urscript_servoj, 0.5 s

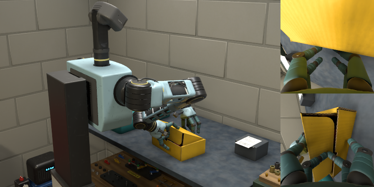R joints 87 1 -129 115 24 -92 -46, 417 8 951, 81 1 -58, -58 -1 -81, 95, tips 18 -52 128, 19 59 132, -19 6 128, -19 -5 124. L joints 50 1 -30 47 46 -82 -72, 594 38 917, 2 -42 -91, 3 91 -42, 24, tips 19 20 131, 19 -20 131, -19 -20 131, -19 20 131. Torso joints 800. Base. Camera -580 -1222 1669, 53 79 -30, 83 -56 -1
servoj([1.5152, 0.0197, -2.2511, 2.0064, 0.4102, -1.6052, -0.8013]) # right
rq_move(37) # right
set_thumb([0.018, -0.052, 0.128]) # right
set_index([0.019, 0.059, 0.132]) # right
set_middle([-0.019, 0.006, 0.128]) # right
set_ring([-0.019, -0.005, 0.124]) # right
servoj([0.8788, 0.0193, -0.5254, 0.8127, 0.8085, -1.4354, -1.2527]) # left
rq_move(201) # left
set_thumb([0.019, 0.020, 0.131]) # left
set_index([0.019, -0.020, 0.131]) # left
set_middle([-0.019, -0.020, 0.131]) # left
set_ring([-0.019, 0.020, 0.131]) # left
set_torso([0.800])
set_base([0.000, 0.000, 0.0000])

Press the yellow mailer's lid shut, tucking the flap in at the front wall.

servoj([1.5237, 0.0532, -2.2222, 2.0073, 0.4646, -1.5382, -0.8417]) # right
rq_move(41) # right
set_thumb([0.018, -0.051, 0.129]) # right
set_middle([-0.019, -0.004, 0.122]) # right
set_ring([-0.019, -0.003, 0.124]) # right
servoj([0.8797, 0.0185, -0.5258, 0.8112, 0.8077, -1.4356, -1.2502]) # left
set_thumb([0.019, 0.019, 0.131]) # left
set_index([0.019, -0.020, 0.132]) # left
set_ring([-0.019, 0.020, 0.132]) # left
